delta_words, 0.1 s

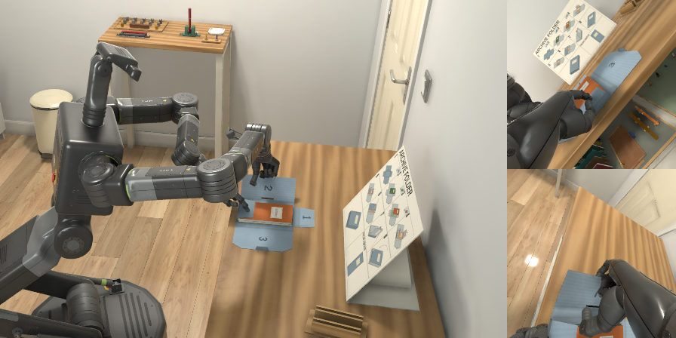R 64 1049 1591, -10 97 -22, 43 24 87, 34, tips 15 13 110, 15 81 110, 6 43 74, -10 40 66, -22 39 60. L -24 1086 1510, 28 96 8, -91 24 33, 0, tips 33 -78 95, 29 -110 121, 5 -40 64, -10 -38 59, -22 -38 55. Base. Camera 1098, 2 53 85, 100 -5 0

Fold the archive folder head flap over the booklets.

R left 1 up 23 near 30 tipaway 0 close 1t500500500i500499500m500500500l500500500 L left 1 down 7 away 1 tipaway 1 tipleft 2t500500500i499514504m500500500r500500501l500500501 B500500500
